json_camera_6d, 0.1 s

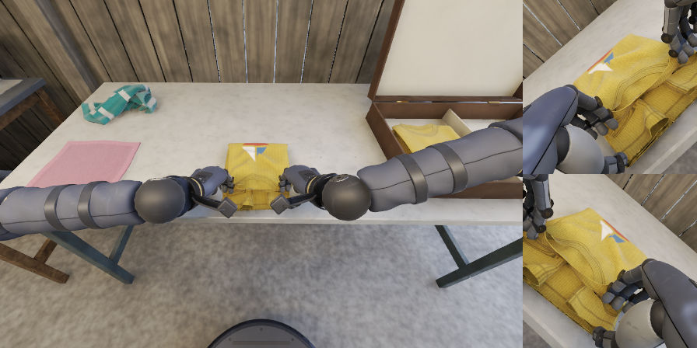R 66 57 557, -14 54 83, -25 -83 50, 30, tips 15 24 124, 21 69 125, 4 69 125, -13 70 121, -28 72 109. L -91 59 555, 14 53 84, -25 84 -49, 30, tips 15 -25 124, 21 -69 126, 4 -70 125, -12 -70 122, -28 -71 109. Base. Head 0 49. Camera 487, 0 -66 -75
{"right": {"position": [0.066, 0.057, 0.557], "rotation": [-0.959, 0.133, -0.251, -0.246, -0.833, 0.496], "gripper": 0.030, "thumb": [0.015, 0.024, 0.124], "index": [0.021, 0.069, 0.125], "middle": [0.004, 0.069, 0.125], "ring": [-0.013, 0.070, 0.121], "little": [-0.028, 0.072, 0.109]}, "left": {"position": [-0.091, 0.059, 0.555], "rotation": [0.958, 0.143, -0.247, -0.250, 0.837, -0.487], "gripper": 0.030, "thumb": [0.015, -0.025, 0.124], "index": [0.021, -0.069, 0.126], "middle": [0.004, -0.070, 0.125], "ring": [-0.012, -0.070, 0.122], "little": [-0.028, -0.071, 0.109]}, "base": [0.000, 0.000, 0.000], "head": [-0.001, 0.850]}

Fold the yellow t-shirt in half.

{"right": {"position": [0.066, 0.070, 0.547], "rotation": [-0.959, 0.124, -0.256, -0.246, -0.815, 0.525], "gripper": 0.030, "thumb": [0.015, 0.025, 0.124], "index": [0.021, 0.070, 0.126], "middle": [0.004, 0.069, 0.125], "ring": [-0.013, 0.070, 0.121], "little": [-0.028, 0.072, 0.109]}, "left": {"position": [-0.091, 0.071, 0.546], "rotation": [0.958, 0.134, -0.252, -0.250, 0.819, -0.516], "gripper": 0.029, "thumb": [0.015, -0.024, 0.124], "index": [0.021, -0.069, 0.125], "middle": [0.004, -0.070, 0.125], "ring": [-0.012, -0.070, 0.122], "little": [-0.028, -0.072, 0.109]}, "base": [0.000, 0.000, 0.000], "head": [-0.002, 0.850]}
